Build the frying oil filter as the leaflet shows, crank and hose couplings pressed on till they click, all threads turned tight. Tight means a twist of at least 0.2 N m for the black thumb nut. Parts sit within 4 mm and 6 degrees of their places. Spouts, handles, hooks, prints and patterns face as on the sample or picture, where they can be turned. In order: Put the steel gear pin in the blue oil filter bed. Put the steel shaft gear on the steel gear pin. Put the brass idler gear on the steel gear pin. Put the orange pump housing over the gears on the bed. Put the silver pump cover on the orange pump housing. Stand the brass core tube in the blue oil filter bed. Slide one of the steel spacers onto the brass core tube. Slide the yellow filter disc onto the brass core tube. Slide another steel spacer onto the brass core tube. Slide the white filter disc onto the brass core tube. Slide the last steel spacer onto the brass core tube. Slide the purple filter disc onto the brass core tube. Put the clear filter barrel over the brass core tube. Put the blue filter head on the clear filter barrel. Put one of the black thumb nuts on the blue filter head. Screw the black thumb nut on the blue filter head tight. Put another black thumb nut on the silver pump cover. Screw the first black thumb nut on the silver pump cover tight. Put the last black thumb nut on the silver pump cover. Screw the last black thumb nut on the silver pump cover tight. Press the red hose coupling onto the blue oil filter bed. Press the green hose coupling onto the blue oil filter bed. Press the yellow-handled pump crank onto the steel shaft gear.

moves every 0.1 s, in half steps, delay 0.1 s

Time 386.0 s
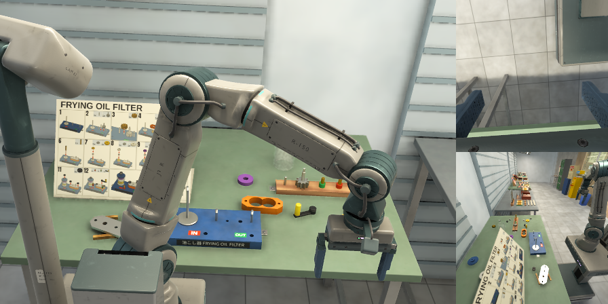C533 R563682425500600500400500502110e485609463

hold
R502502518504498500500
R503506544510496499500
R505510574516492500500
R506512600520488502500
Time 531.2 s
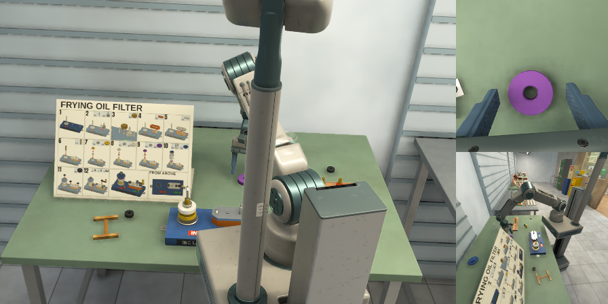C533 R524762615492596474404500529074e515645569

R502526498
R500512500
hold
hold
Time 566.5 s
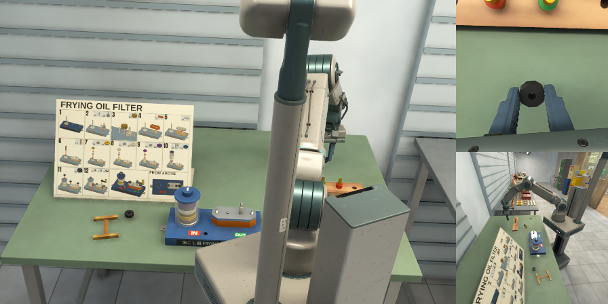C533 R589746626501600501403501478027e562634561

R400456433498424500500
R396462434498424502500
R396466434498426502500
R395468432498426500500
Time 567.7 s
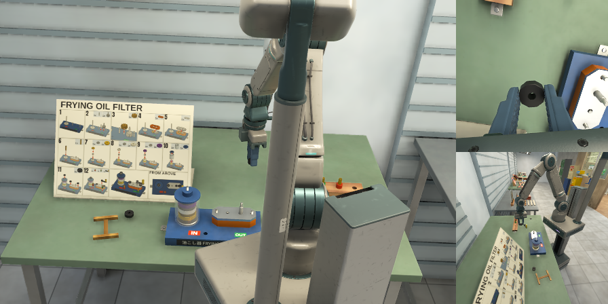C533 R520723582500600501537501407027e544600527

R398468434498426500500
R396470434500426500500
R395476432498426500500
R395484432498426502500
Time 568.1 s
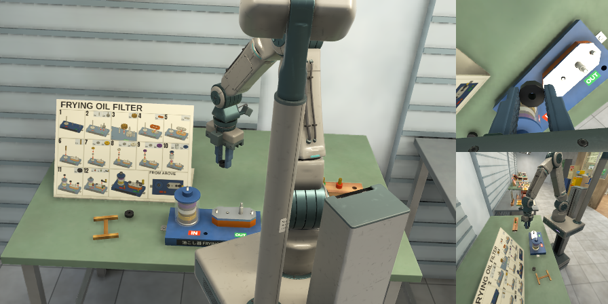C533 R500718569500600501577501436027e540597520

R398500434498428502500
R406516439500432502500
R435534459500446500500
R467542478498462500500
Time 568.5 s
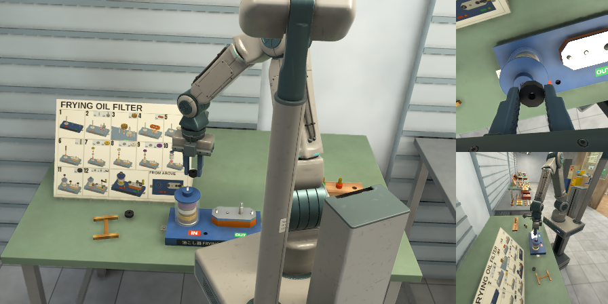C533 R478720554500600501599500488027e532599522

R489530493498480502500
R498510498
hold
hold
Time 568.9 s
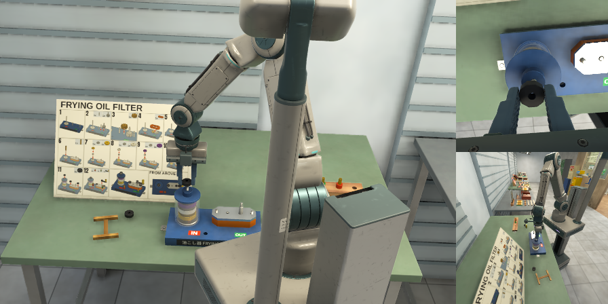C533 R477724553499600500600501497027e531601526

R502498504
R503498506
R502500504
R502506502
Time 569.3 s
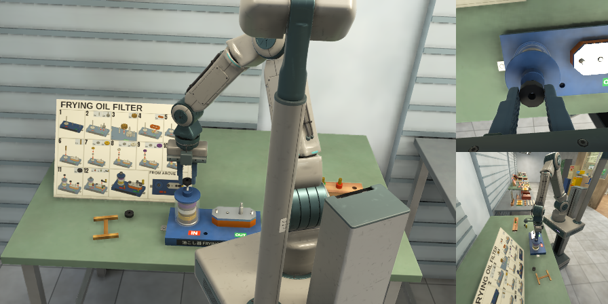C533 R477724554499600500600501497027e531601526

R502516500
R500524500
R500516500
R500508502
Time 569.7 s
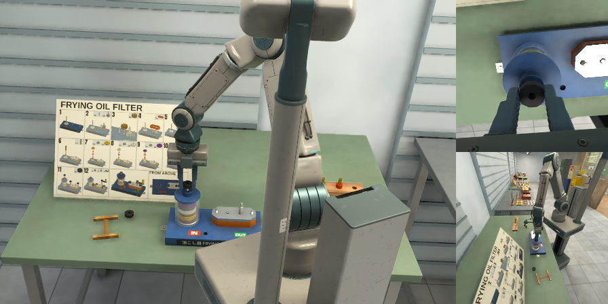C533 R477727554499600499600501497027e530602527

hold
hold
R500502504502546500500
R500502504502594500500
R500502504502612498500
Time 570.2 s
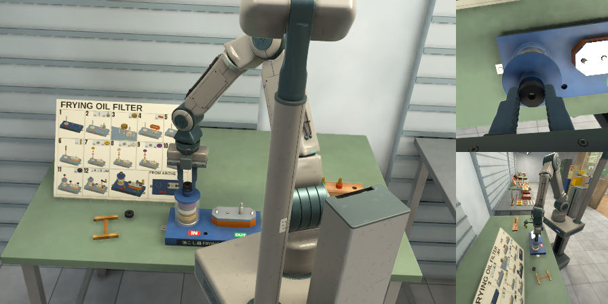C533 R477727554499600500597501474027e527602526

R500502504502612498500
R502502504502612498500
R502502504502614498500
R502502504502614496500
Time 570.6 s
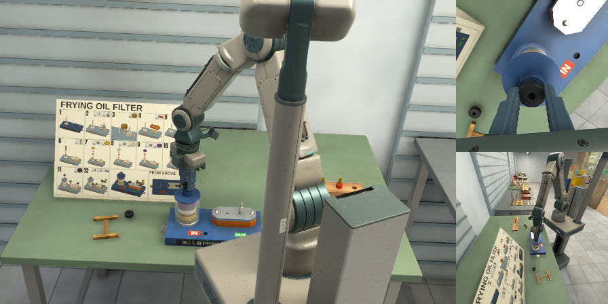C533 R477727554498600500555501416027e524601522

R502502504500612496500
R502502504500612498500
R504502504500614496500
R504500504500614496500
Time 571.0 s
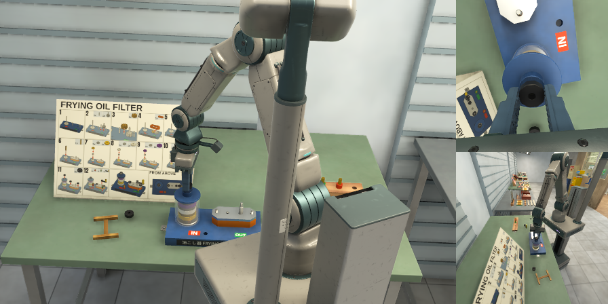C533 R477727554499600501474501403027e519600517

R504500502500614498500
R502500502500614498500
R502500502500614498500e469502477
R502500502500612498500
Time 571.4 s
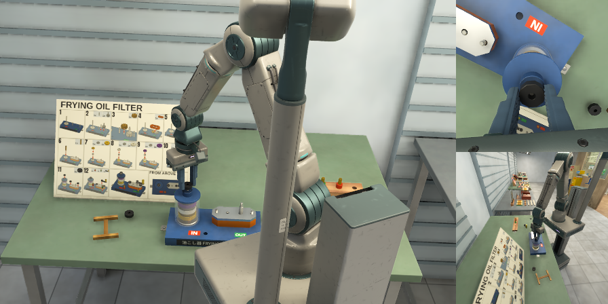C533 R477727554499600501410500456027e514600513

R502500502500612498500
R502500502500612498500
R502500502500612500500
R502500502500612500500
